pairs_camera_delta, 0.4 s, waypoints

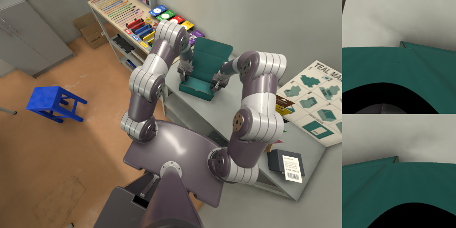R 310 -189 805, 7 20 98, 92 36 -14, 43. L 101 -271 836, 7 20 98, 92 36 -14, 43. Base. Camera 712, 0 -36 -93

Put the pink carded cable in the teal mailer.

R: position x=+0 y=-38 z=-97 | L: position x=+1 y=-38 z=-97 rotation rx=+0.1 ry=+0.0 rz=-0.1 | base forward=+0 left=+0 turn_left=+0.0
